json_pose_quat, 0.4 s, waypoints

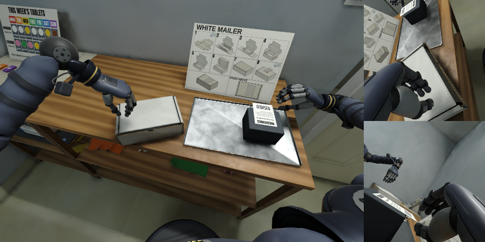R 455 -505 97, 33 80 -50, 19 46 86, 24, tips 15 27 124, 21 66 125, 4 66 126, -12 67 121, -28 69 109. L 518 88 137, 1 11 -99, 3 99 11, 10, tips 15 -34 124, 21 -59 126, 4 -60 125, -13 -60 122, -27 -62 109. Base. Head -14 50. Camera 124 -19 517, 62 -16 -77, -24 -97 0
{"right": {"position": [0.455, -0.505, 0.097], "rotation": [0.096, 0.168, 0.850, 0.489], "gripper": 0.024, "thumb": [0.015, 0.027, 0.124], "index": [0.021, 0.066, 0.125], "middle": [0.004, 0.066, 0.126], "ring": [-0.012, 0.067, 0.121], "little": [-0.028, 0.069, 0.109]}, "left": {"position": [0.518, 0.088, 0.137], "rotation": [0.003, 0.013, 0.999, 0.053], "gripper": 0.010, "thumb": [0.015, -0.034, 0.124], "index": [0.021, -0.059, 0.126], "middle": [0.004, -0.060, 0.125], "ring": [-0.013, -0.060, 0.122], "little": [-0.027, -0.062, 0.109]}, "base": [0.000, 0.000, 0.000], "head": [-0.246, 0.873]}

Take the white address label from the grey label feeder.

{"right": {"position": [0.466, -0.466, 0.081], "rotation": [0.099, 0.166, 0.848, 0.493]}, "left": {"position": [0.519, 0.088, 0.136]}, "head": [-0.245, 0.873]}
